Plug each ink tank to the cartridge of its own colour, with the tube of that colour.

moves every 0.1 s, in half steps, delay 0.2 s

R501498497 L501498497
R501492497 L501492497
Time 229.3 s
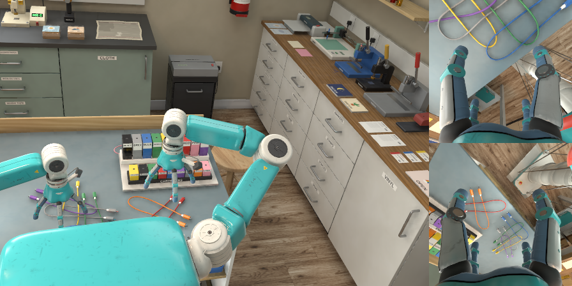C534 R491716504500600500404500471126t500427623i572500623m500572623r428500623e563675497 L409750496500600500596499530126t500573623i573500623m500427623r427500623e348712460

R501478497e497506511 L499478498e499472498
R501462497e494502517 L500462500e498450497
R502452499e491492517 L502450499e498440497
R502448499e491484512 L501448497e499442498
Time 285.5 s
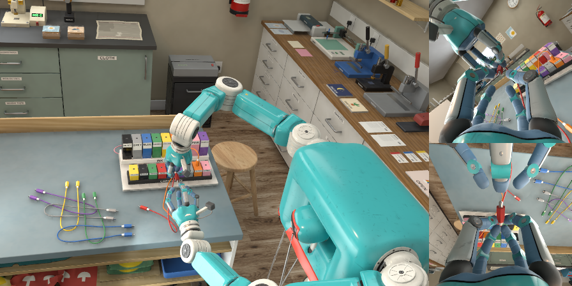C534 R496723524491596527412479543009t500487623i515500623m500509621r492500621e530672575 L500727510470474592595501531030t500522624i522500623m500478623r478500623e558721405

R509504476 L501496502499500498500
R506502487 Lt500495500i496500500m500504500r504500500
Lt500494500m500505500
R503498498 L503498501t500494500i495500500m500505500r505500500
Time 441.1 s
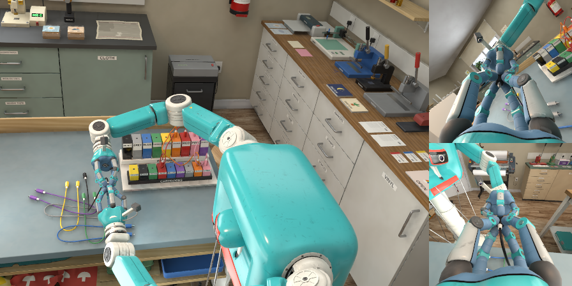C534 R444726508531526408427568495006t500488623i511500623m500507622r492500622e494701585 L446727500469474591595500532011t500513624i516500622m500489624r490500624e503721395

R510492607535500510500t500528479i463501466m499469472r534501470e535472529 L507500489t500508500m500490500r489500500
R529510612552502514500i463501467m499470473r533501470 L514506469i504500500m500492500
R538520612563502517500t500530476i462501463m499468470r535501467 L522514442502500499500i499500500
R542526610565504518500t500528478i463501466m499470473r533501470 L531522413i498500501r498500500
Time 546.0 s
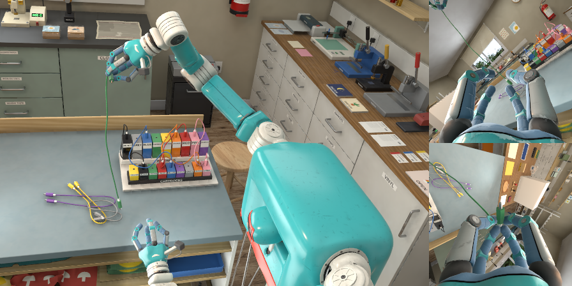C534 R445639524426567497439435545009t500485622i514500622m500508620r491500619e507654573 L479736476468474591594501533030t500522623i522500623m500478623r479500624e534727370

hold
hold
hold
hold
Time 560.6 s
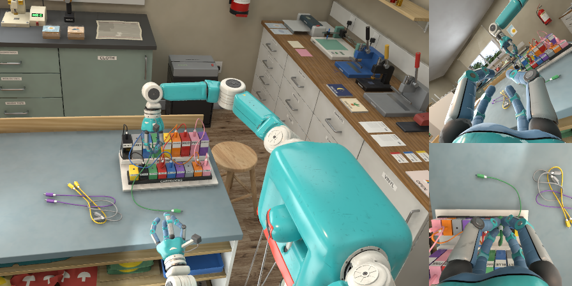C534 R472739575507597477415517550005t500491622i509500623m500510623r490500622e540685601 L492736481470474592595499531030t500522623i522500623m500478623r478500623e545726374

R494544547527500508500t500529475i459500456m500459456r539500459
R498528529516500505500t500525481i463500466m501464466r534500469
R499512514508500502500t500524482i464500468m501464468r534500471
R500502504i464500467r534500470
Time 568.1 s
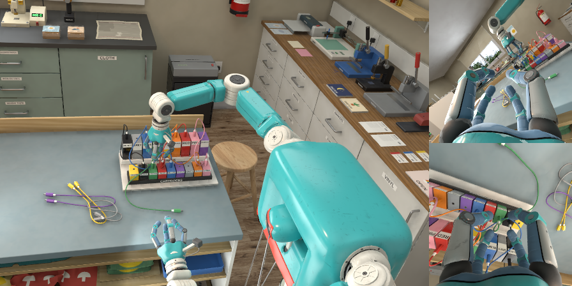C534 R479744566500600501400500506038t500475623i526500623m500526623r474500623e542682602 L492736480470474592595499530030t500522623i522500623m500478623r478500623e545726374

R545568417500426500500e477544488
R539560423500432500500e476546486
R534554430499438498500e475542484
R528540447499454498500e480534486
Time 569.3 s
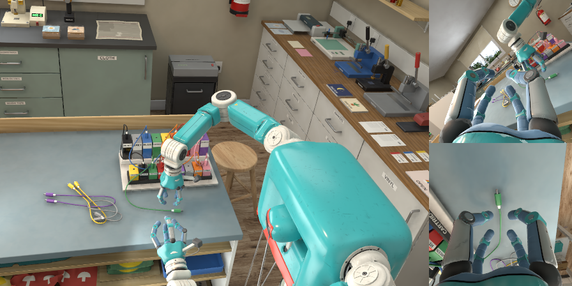C534 R492766540500600500426500432038t500475623i526500623m500526623r474500623e534696598 L492736480470474592595499530030t500522623i522500623m500478623r478500623e545726374

R511546503505486513500
R509552504505486513500
R507544501
R504530500502498503500
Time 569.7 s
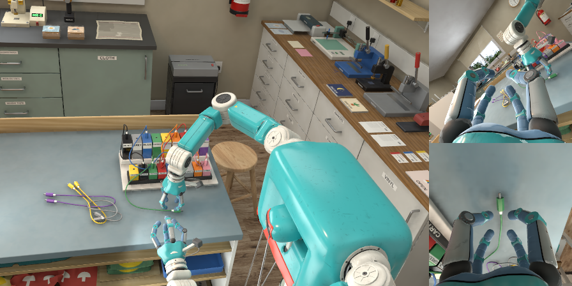C534 R494776541491600503434496425038t500475623i526500623m500526623r474500623e536701598 L492736480470474592595499530030t500522623i522500623m500478623r478500623e545726374

R500514500
R500502500500500500500
Ri501500501
hold
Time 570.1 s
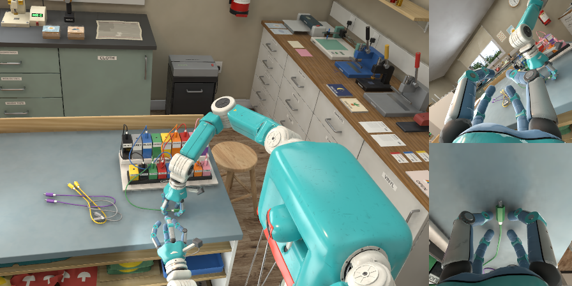C534 R494779540490599503434496425038t500475623i525500622m500526623r474500623e536703597 L492736480470474592595499530030t500522623i522500623m500478623r478500623e545726374

hold
Ri502500502
R501496502t500504500i499500501m500496500r504500500
Rt500512500i490500501m500489500r512500500
Ri489500500m500489500r512500500
R500498500t500506500m500491500r508500500
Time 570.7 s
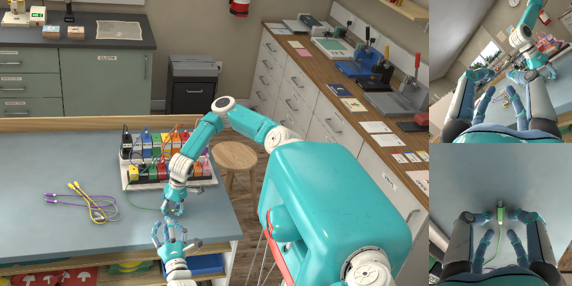C534 R494779540490599503434496425025t500482623i521500623m500520623r480500624e536703598 L492736480470474592595499530030t500522623i522500623m500478623r478500623e545726374

Rt500503498i494500497m500494497r506500497
Rt500505497i493500496m500493496r507500496
Rm500495497
Rt500506498i493500497m500496498r505500498
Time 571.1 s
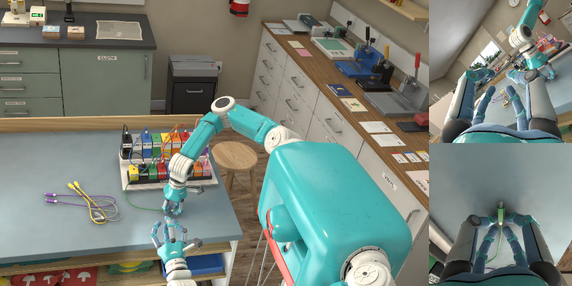C534 R494779540490599503434496425014t500485622i516500622m500512621r488500621e536703597 L492736480470474592595499530030t500522623i522500623m500478623r478500623e545726374

hold
Rm500498500
hold
R501494502
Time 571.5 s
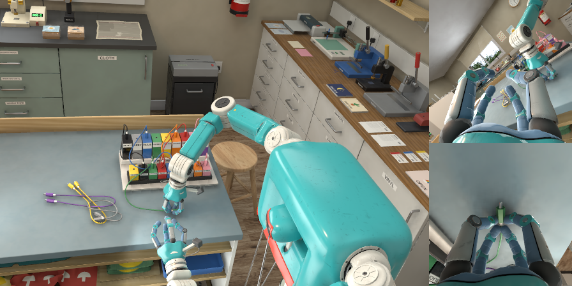C534 R494779540490599503434496425010t500486623i516500622m500509620r492500620e536703597 L492736480470474592595499530030t500522623i522500623m500478623r478500623e545726374

R501476502
R500452500500504500500
R497422495499514498500t500505498i493500497m500498499r502500499
R493402488497528495500
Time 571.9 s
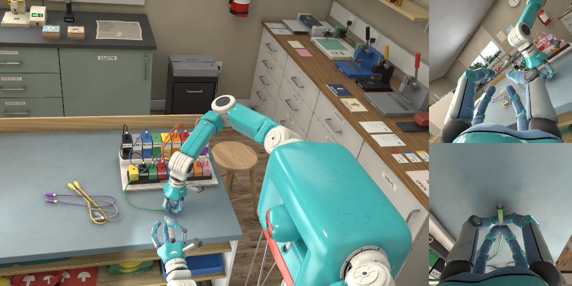C534 R494774541490599504433496425008t500488622i515500622m500509620r492500620e536700598 L492736480470474592595499530030t500522623i522500623m500478623r478500623e545726374

R485396481495546491500
R480404477494562490500t500505497i490500496m500496498r504500498 L500496504
R479412475496568489500t500506497i488500495m500495498r505500498 L494492522
R477414476497570490500t500507497i487500494m500494497r506500497 L486484545
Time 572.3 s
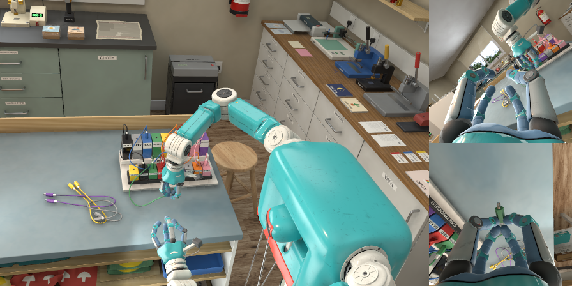C534 R491753537497600502413498451006t500489622i515500622m500508620r493500619e532693596 L492736480470474592595499530030t500522623i522500623m500478623r478500623e545726374

R471416482504570495500t500508496i486500493m500493496r507500496 L478476575499498503500
R467418487513568502500i485500492m500492495r508500495 L469470596
R462424494519566512500e460470463 L468470598
R461430499523562519500e465454462 L472472589
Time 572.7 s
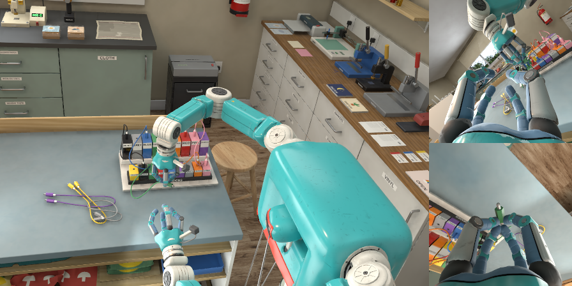C534 R485735533502600506400502501004t500489622i514500622m500507619r494500619e524690590 L487732495470474592595500531030t500522623i522500623m500478623r478500623e541725388

R466440496524556521500e470442464 L481478568
R472452488521546520500e472448463 L489484545
R488474479512526514500e478466469 L495490519
R503494473e485478478 L499494507
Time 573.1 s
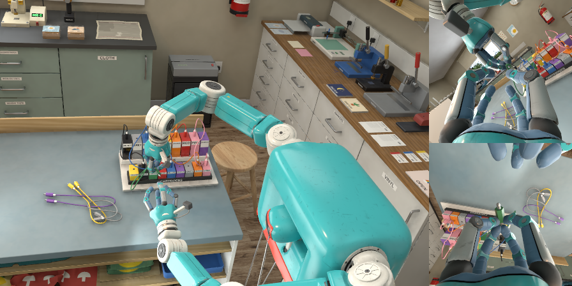C534 R476722531493597524411483542004t500489622i514500622m500507619r494500619e517679582 L482727511470474592595500531030t500522623i522500623m500478623r478500623e539721405

R508504482e494490490 L503500501
R505502493500500500500e498498497
hold
hold
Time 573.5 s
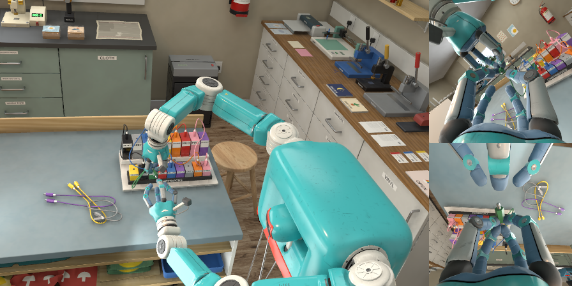C534 R477722528492596525412482543004t500489622i514500622m500507619r494500619e515676579 L482727511470474592595500531030t500522623i522500623m500478623r478500623e539720406

hold
hold
R512498477515516510500e482478469
R523500455529528518500e464460433
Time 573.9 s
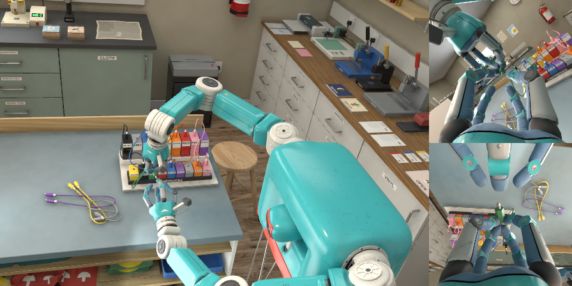C534 R477722528492596525412482543004t500489622i514500622m500507619r494500619e515676579 L482727511470474592595500531030t500522623i522500623m500478623r478500623e539720406

R522500450524520514500e469464437 L502496499
R516504463e483478462
R510504481e493484479
R506502487e498484488 Lt500496500i495500500m500504500r505500500
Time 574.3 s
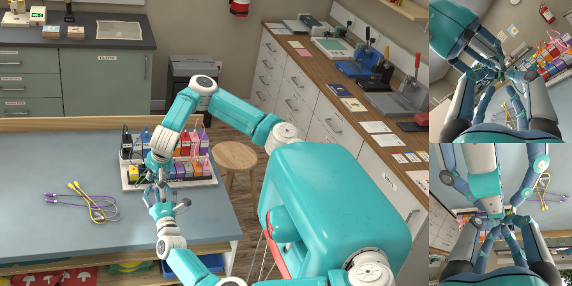C534 R480723519488591541420467551004t500489622i514500622m500507619r494500619e509669567 L482727511470474592595500531030t500522623i522500623m500478623r478500623e539720406

Re499494494 Lm500505500r506500500
R502498496 Lt500495500i494500500m500505500
Lt500495500i494500500m500506500r506500500
Lt500495500i494500499m500506499r506500499
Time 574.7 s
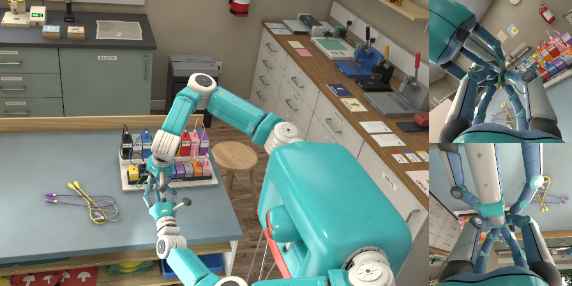C534 R481724517488591540420467551004t500489622i514500622m500507619r494500619e509667565 L482727511470474592595500531024t500518623i518500624m500481624r483500624e539720406

Lt500495500i494500499m500507499r506500499
Lt500495500i494500500m500508499r506500500
Lt500501500r500500499
Lm500509498r500500499
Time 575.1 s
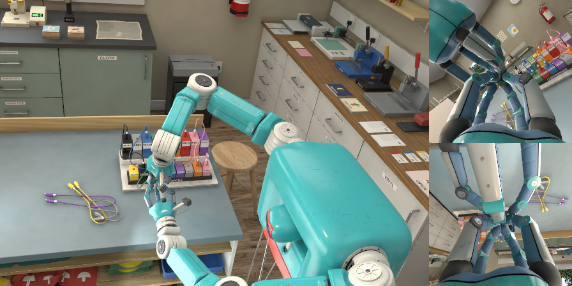C534 R481724518488591540420467551004t500489622i514500622m500507619r494500619e509667565 L482727511470474592595500531016t500513624i511500624m500483625r488500624e539721406

Li500500499m500510498
Lm500510498
Lm500511498
Lt500499500i498500499m500510497
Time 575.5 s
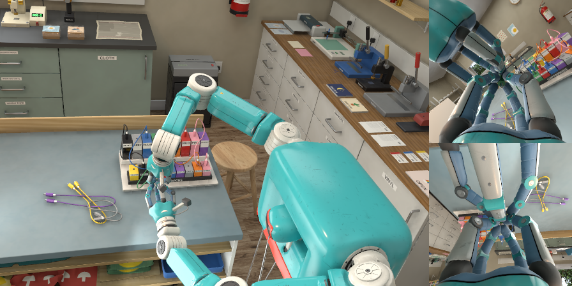C534 R481724518488591540420467551004t500489622i514500622m500507619r494500619e509667565 L482728511470474592595500531015t500515623i511500624m500486626r487500623e539721406

L504494502t500494498i492500497m500512494r507500497
Lt500490495i486500492m500515490r513500493
Lt500488493i483500490m500518487r516500490
Rm500493496r507500496 Lt500492496i489500494m500513492r511500494
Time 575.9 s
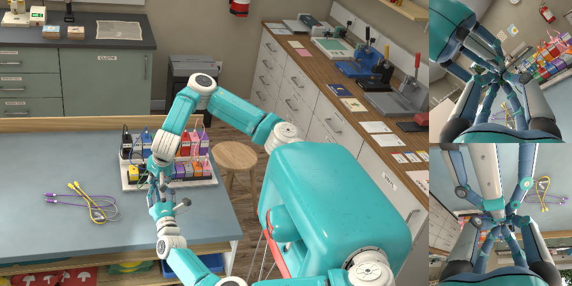C534 R481724517488591540420467551004t500489622i514500622m500507619r494500619e509667565 L482727511470474592595500531009t500514623i509500623m500491624r488500623e539721406

Rt500504497i490500494m500497498r502500498
Rt500497500i499500499m500506502r493500503 Li490500495
Rt500492501i505500501m500512504r487500504
Rt500491502i506500501m500512504r487500504 Lt500491496i488500494m500514492r513500494
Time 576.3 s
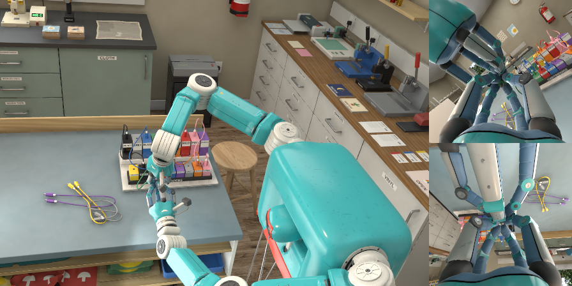C534 R481724518488591540420467551006t500489621i514500622m500508620r493500619e509667565 L482727511470474592595500531009t500513623i509500622m500491624r488500622e539720406

Rt500490502i506500501m500508502r491500502 Lt500490495i487500493m500516491r514500493
Rt500490503i503500501 Lt500489494i485500491m500517489r516500491
Rt500490503i501500500
R504498500497500499500t500487503i503500500m500504500r496500500 Lm499517490
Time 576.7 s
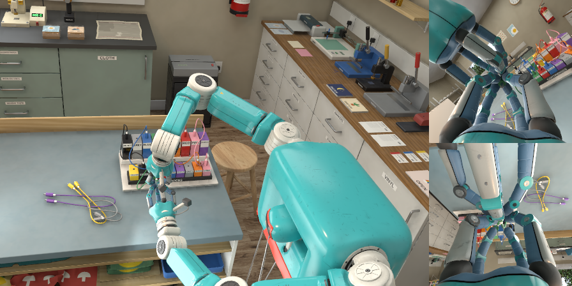C534 R481724518488591540420467551021t500484621i520500623m500519623r481500623e509667565 L482728511470474592595500531008t500513623i509500623m500491624r488500622e539721406

R502498503482496496500t500486503 Lm499517490
R502500508463494491500t500486503
R501502513443490484500t500487503
R500502516428486479500t500488503
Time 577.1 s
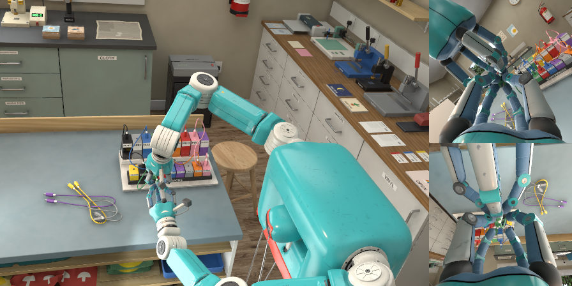C534 R480724518492597522418481553030t500479622i523500623m500523623r477500623e512668572 L482727511470474592595500531008t500513623i509500622m500491624r488500622e539721406

R498500517422486475500t500488503
R498498517422488475500 Lm499516490
R494500517422490475500t500503500 Lt500492496i490500495m499511494r511500494
R495502512422492475500t500508499 Lm499511494
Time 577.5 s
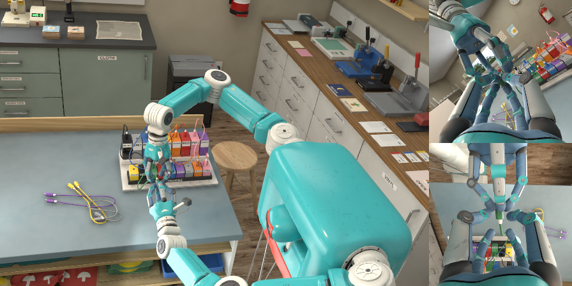C534 R480724520508596472413520546042t500467625i523500623m500523623r477500623e525673589 L482727511470474592595500531008t500513623i509500622m500491624r488500622e539720406

R498504505422496475500t500509498e520540523 Lm499511494
R500504500422500475500 Lm499512494
R502506495424500476500e505574509 Li489500494m498512494e500500500
R504508491430500478500t500501500e500600500 Lm498512494
